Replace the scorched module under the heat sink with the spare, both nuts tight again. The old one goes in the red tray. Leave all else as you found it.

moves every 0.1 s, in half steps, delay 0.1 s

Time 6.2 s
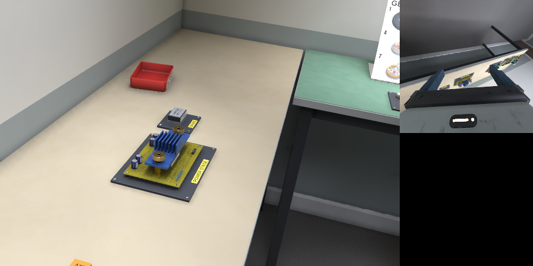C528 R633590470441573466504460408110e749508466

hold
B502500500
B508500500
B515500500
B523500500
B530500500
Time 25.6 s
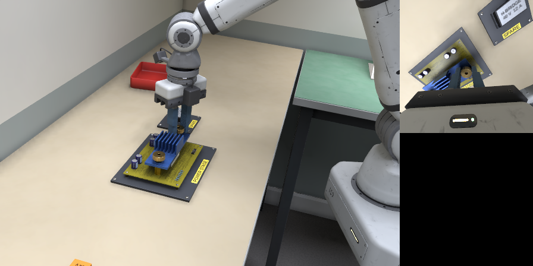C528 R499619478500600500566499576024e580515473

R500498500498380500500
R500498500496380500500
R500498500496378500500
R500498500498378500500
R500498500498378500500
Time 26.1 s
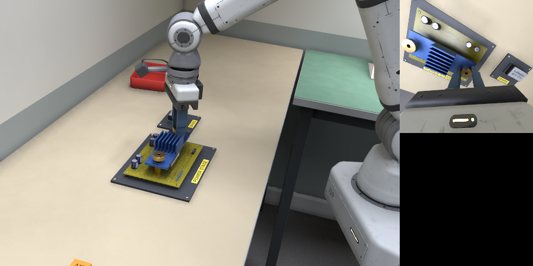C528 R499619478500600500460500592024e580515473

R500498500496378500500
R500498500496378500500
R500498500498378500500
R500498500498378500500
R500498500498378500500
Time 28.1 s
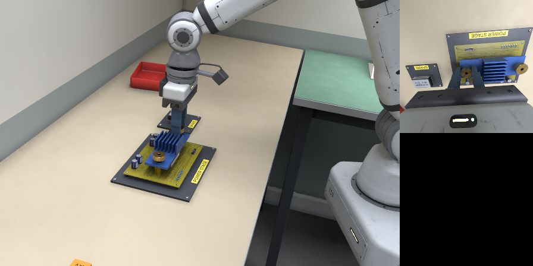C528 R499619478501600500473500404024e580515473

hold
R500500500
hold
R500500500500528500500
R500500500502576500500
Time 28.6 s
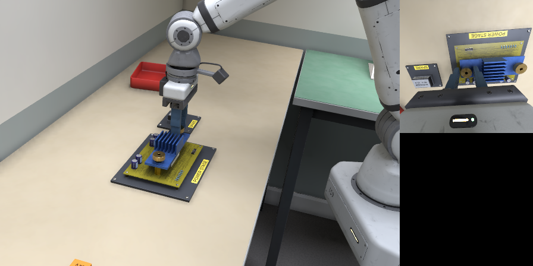C528 R499619478500600500471500404032e580515473

R500500500502608500500
R500500500502620500500
R500500500502622500500
R500500500502622500500
R500500500500622500500
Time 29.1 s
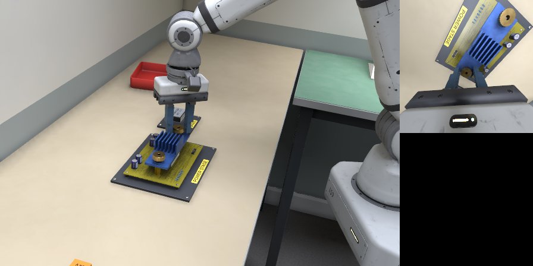C528 R499619478500600500403500474032e580515473

R502500500500620500500
R502498500500620500500
R500498500502622498500
R500500500502622498500
R500500500500622500500
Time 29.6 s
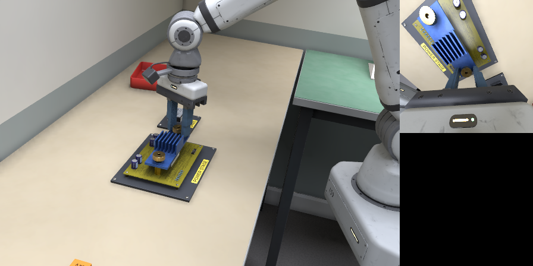C528 R499619478500600500435500576032e580515473

R500500500500622500500
R500500500502622500500
R500500500502620498500
R500498500500620500500
R500498500500622500500
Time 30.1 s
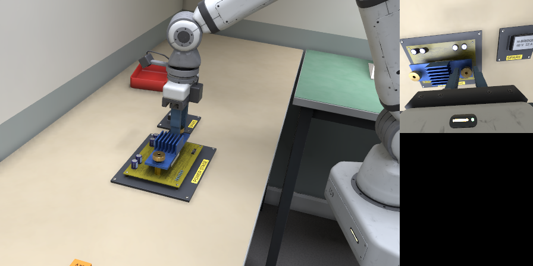C528 R499619478500600500540500592032e580515473

R500500500502622500500
R500500500502622500500
R500500500500622500500
R500500500500622500500
R500500500500622500500
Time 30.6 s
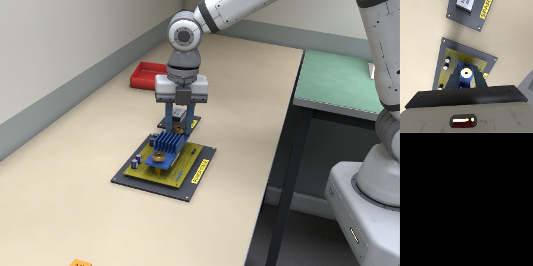C528 R499619478500600500600500503032e580515473

R502500500500594500467
R502498500500546500500
hold
R500500500
hold
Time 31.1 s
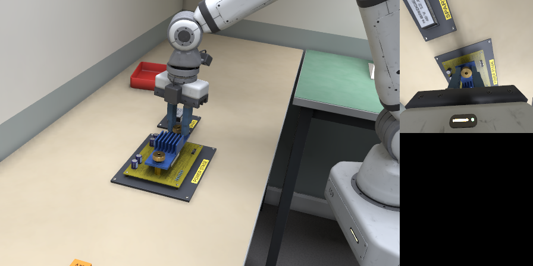C528 R499619478500600500587500451024e581515473

hold
R500500500500474500500
R500500500500426500500
R500500500500390500500
R500500500500380500500
R500500500498380500500
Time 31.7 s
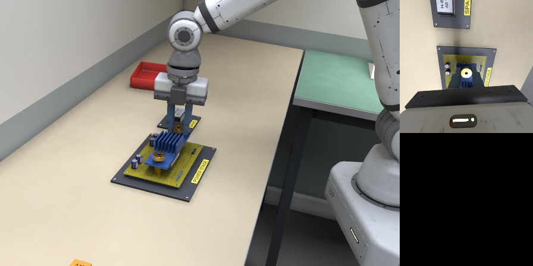C528 R499619478500600500600500496024e580515473

R500500500498378500500
R500500500498378500500
R500500500498378500500
R500500500498378500500
R502500500498378500500
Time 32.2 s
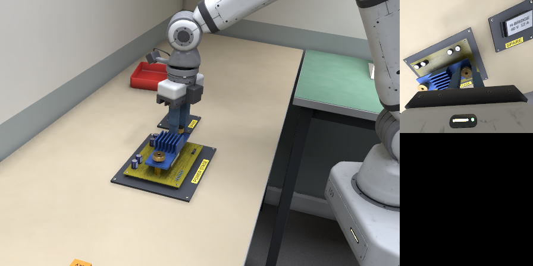C528 R499619478500600500547500588024e580515473

R502500500498378500500
R502500500498378500500
R502500500498380500500
R502500500496380500500
R502500500496378500500
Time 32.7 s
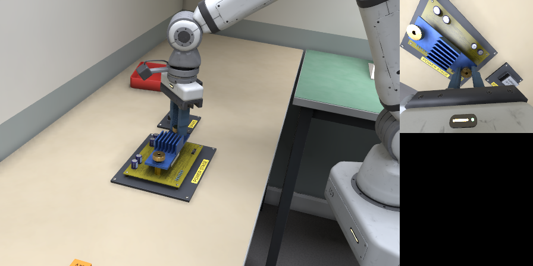C528 R499619478500600501441499581024e580515473

R500500500498378500500
R500500502500378500500
R500500502498378500500
R500500502498378500500
R500500502500378500500
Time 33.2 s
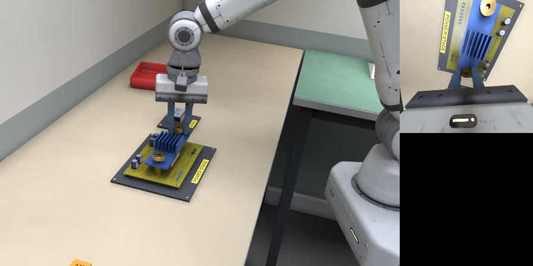C528 R499619478500600500402500481024e581515473

R500500502500378500500
R500500502498378500500
R500500500498406500500
R500500500500454500500
hold
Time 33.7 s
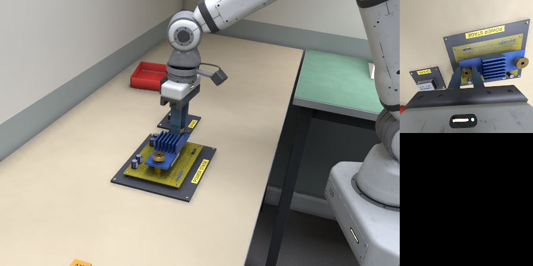C528 R499619478500600500467500405024e580515473

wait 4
R500502500
hold
hold
R500502500498500500510
R500502500498500500509
R500502500500500500500
hold
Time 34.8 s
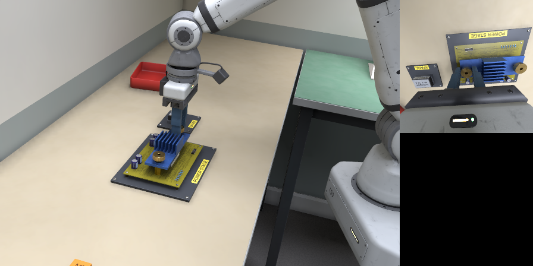C528 R499619478500600500473500404031e580515473

R500498500500526500500
R500498500500574500500
R500500500502608500500
R500500500502620500500
R500500500502622500500
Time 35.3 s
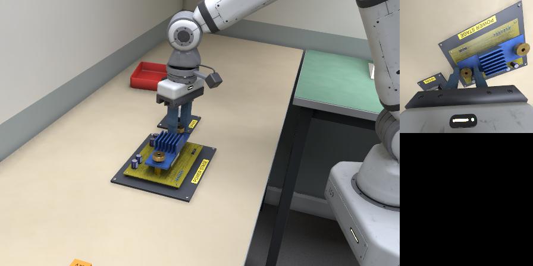C528 R499619478500600500432500426033e580515473

R500500500500622500500
R500500500500622500500
R500500500502622500500
R500498500502622498500
R500498500500620498500
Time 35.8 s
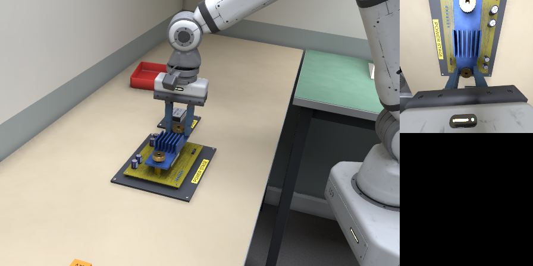C528 R499619478500600500404500530033e580515473

R500500502500620500500
R502500500502622500500
R502500500502622500500
R500500500502622500500
R500500500500622500500
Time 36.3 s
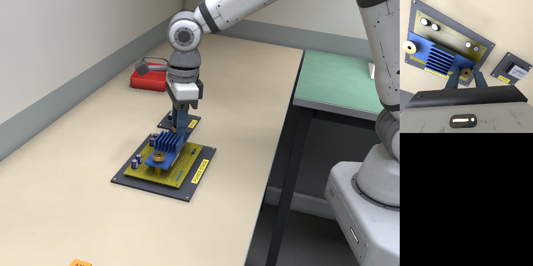C528 R500619478500600500485500599033e580515473

R500500500500622500500
R500500500500622500500
R500498500500620498500
R500498500500620498500
R500500500502622500500
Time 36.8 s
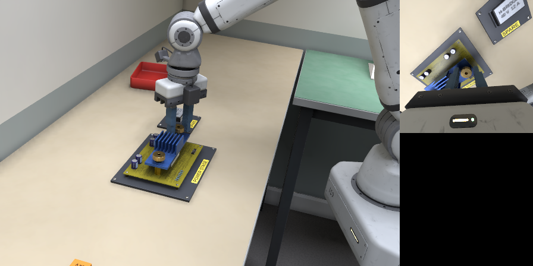C528 R499619478500600500583500556033e580515473

R500500500502622500500
R500500500502622500500
R500500500500594500467
R500500500500546500500
hold
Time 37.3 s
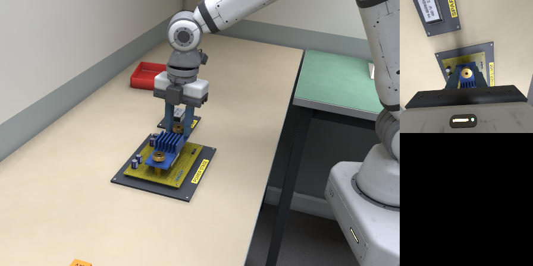C528 R499619478500600500590500456030e580515473

hold
R500500500500500500500
hold
R500500500500474500500
R500500500500426500500
R500498500500390500500
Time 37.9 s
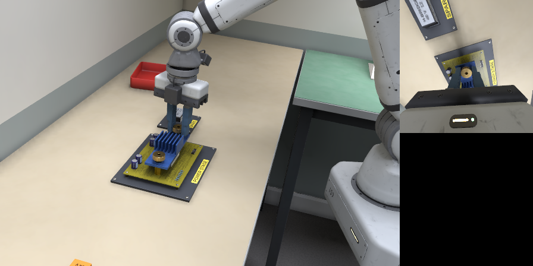C528 R499619478500600500590500457024e580515473

R500500500498380500500
R500500500498378500500
R500500500498378500500
R500500500498378500500
R500498500498378500500
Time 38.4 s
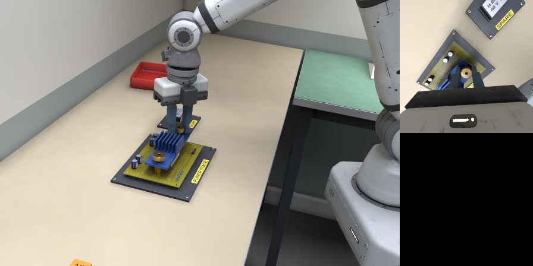C528 R499619478500600500581500559024e580515473

R500498500498378500500
R500498500498380500500
R500498500498380500500
R500500500496378500500
R500500500496378500500
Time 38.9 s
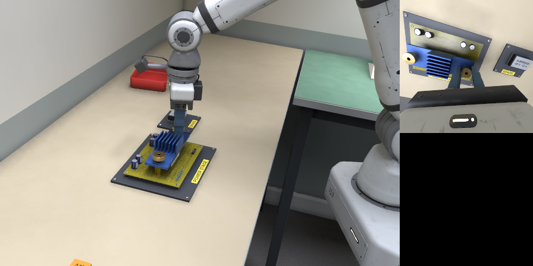C528 R499619478500600501482499598024e580515473

R500500500498378500500
R500498500498378500500
R500498500498378500500
R500496500498378500500
R500496500498378500500
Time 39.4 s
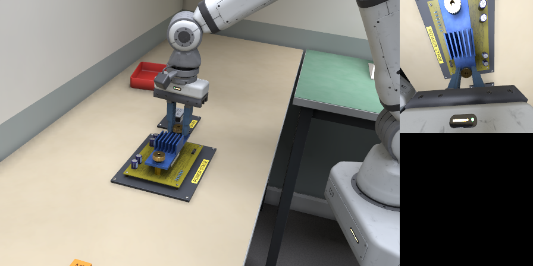C528 R499619478500600501403500526024e580515473

R500496500498378500500
R500494500498380500500
R500494500498380500500
R500492500498378500500
R500492500498404500500
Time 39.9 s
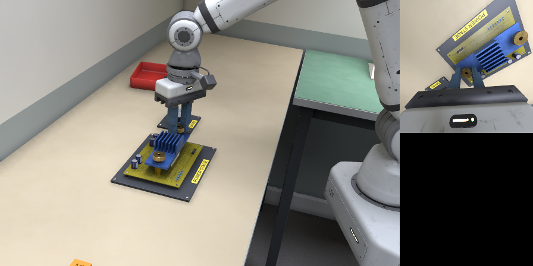C528 R499619478500600500435500424024e581515473

R502498500500452500500
hold
hold
hold
R500490500500512500500
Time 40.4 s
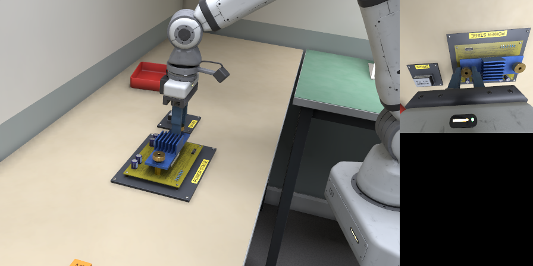C528 R499618478500600500473500404024e581514473

R500480500500524500500
R506474506500544500500
R511476511500566500500
R521488519500584498500
R527502525500596498500
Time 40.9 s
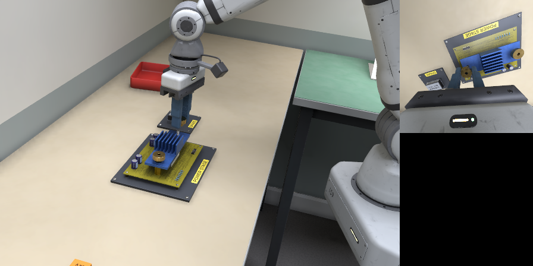C528 R501613479500600500444500417024e584513473

R531508526502600500500
R532508528502602500500
R532508528502602498500
R532508528502604498500
R532508528502604500500
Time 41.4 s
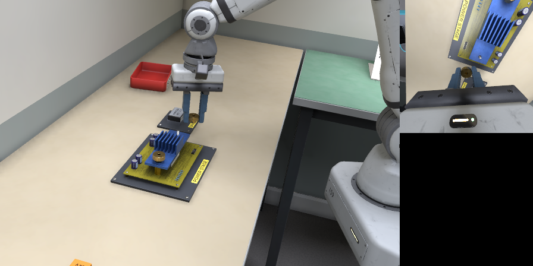C528 R508615486500600500400500494024e589511475

R531508526500602500500
R532508528500602500500
R532510528502602498500
R529518527502602498500
R525528521500598500500
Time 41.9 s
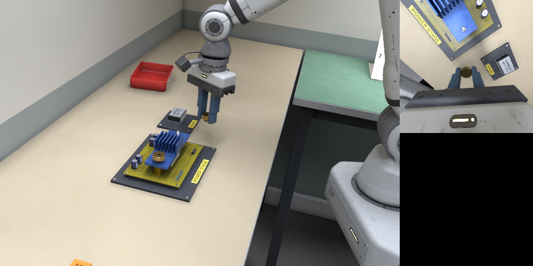C528 R517617494500600500438500578024e594509477

R515544513500582500500
R508554506502564500500
R502548502502544498500
R500532500500526500500
R500520500500512500500
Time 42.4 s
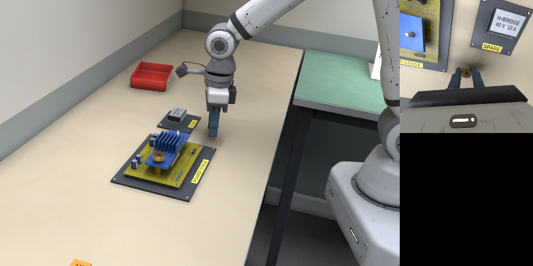C528 R521629497500600500501500600024e590511479

R502512500
R500506500
hold
hold
R500502500500500500510
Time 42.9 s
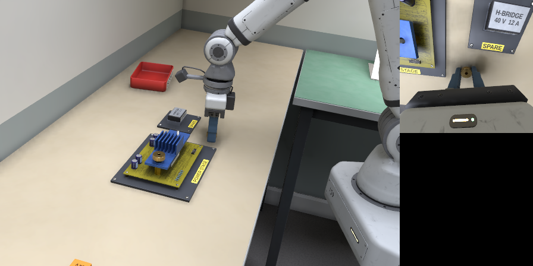C528 R521632497500600500507500600024e588511480

R500502500500500500509
hold
hold
R502494500500506500500
R500484500500516500500
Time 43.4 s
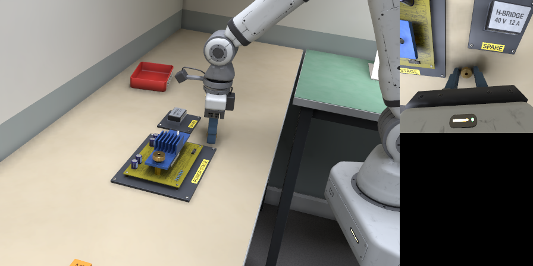C528 R521632497500600500507500600033e588512480

R500466500500534500500
R500444500500558500500
R498432496500578500500
R491428486500590500500
R482438471500594500500
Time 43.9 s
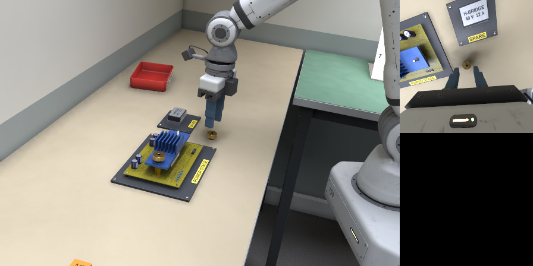C528 R520619496500600500554500584033e594509478

R472452455502596500500
R461470440502598498500
R452484424500598498500
R448492417500598500504
R448494415500598500500
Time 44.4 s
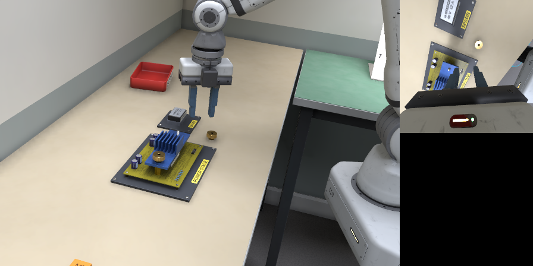C528 R511609481501600500599499511033e594509474

R448494415500598500500
R448494415500598500500
R448494417500596502500
R450494420500592502500
R456496432500580500500
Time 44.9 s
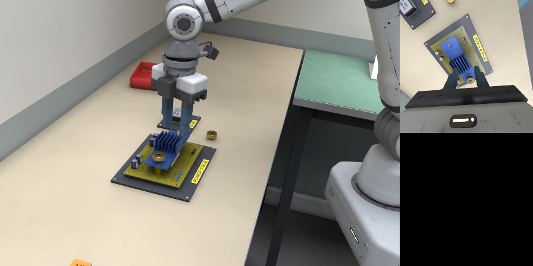C528 R497608458500600500571500429037e583513467

R467502448500562500500
R480514469500540500500
R491526486500518500500
R498526496
R500518500
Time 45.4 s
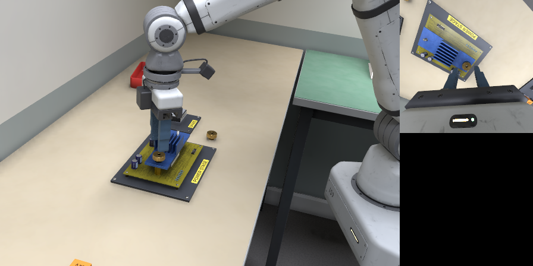C528 R490611448500600500537500407037e575518462

R502508500
hold
hold
hold
R500508502
R500516502
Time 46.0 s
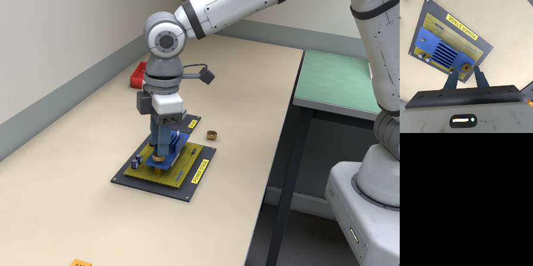C528 R490613448500600500537500407037e575518462

R502524500
R502528500
R502522500
R500514500
hold
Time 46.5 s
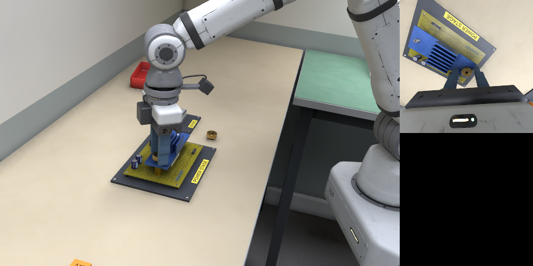C528 R491619448500600500537500407037e573519461

hold
R500500500500500500462
hold
hold
hold
R502498500
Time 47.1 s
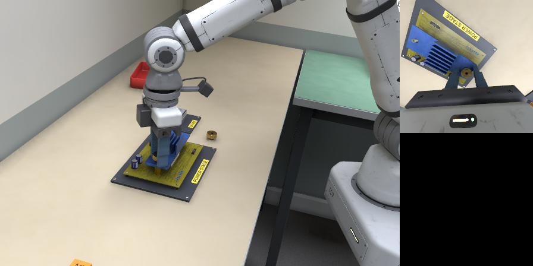C528 R490620448500600500537500407029e572520461

hold
hold
hold
R500498502500450500500
R500498502498400500500
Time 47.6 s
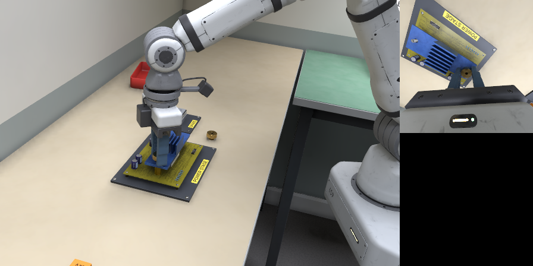C528 R491620448500600500541500409024e573520461

R500498500498380500500
R500498500498378500500
R500498500498378500500
R502498500498378500500
R502498500498380500500
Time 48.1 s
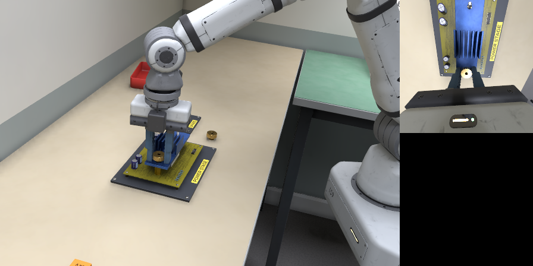C528 R490620448500600501600500495024e573520461

R502498500498380500500
R502498500498378498500
R502498500498378498500
R502498500498378500500
R502498500498378500500
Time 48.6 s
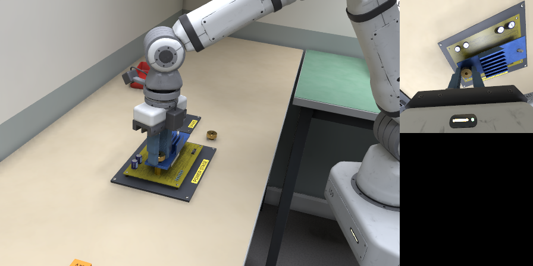C528 R490620448500600500548500588024e573520461

R502498502498378500500
R502498502498378500500
R502498502498378500500
R502498502498378500500
R502498502498378500500
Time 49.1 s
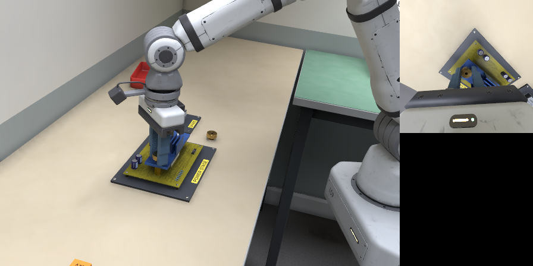C528 R490619448500600500441500581024e573520461

R502498502498378500500
R502498502498380500500
R502498502498380500500
R502498502500378500500
R502498502500378500500
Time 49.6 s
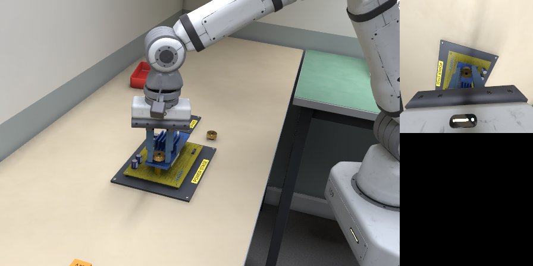C528 R490619448500600500402500482024e573519461

R502498502500378500500
R502498502498378500500
R500498502498378500500
R500498502498386500500
R500498502500428500500
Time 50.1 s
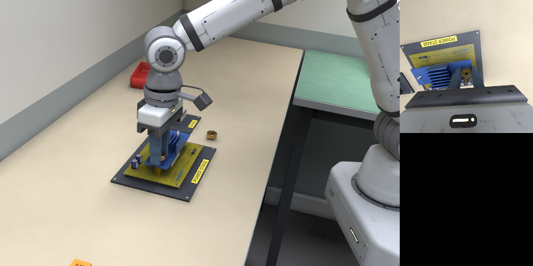C528 R491619448500600500473500404024e573520461

R500498502500474500500
hold
hold
R500498502500500500510
R500498502500500500509
hold
